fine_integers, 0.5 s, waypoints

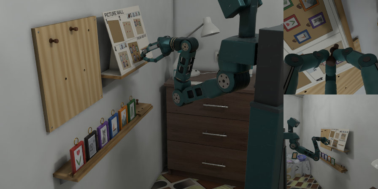R 556 48 1132, 73 54 -41, -68 54 -49, 9, tips 0 -12 152, 11 7 151, -11 7 152. Base. Camera -629 1132 1473, 71 -63 -32, -67 -74 -4
55631,4836,113207,-11348,16447,411,878,0,-1167,15189,1143,660,15147,-1144,661,15151,0,0,0

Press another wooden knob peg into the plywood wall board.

53544,19519,125797,-8916,14486,-60,0,0,46,14515,-260,-142,14251,332,-226,14300,14,0,-4
